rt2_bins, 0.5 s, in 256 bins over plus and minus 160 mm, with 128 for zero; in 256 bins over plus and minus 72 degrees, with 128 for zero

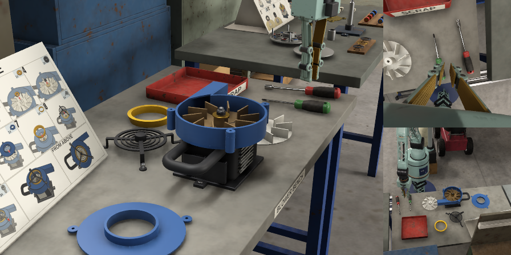R 440 -424 102, -1 -2 -100, -74 -67 2, 20. Base. Camera 817 1106 603, -3 -92 -40, -100 3 0

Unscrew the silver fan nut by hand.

0 183 204 154 128 128 73 226 128 128 128
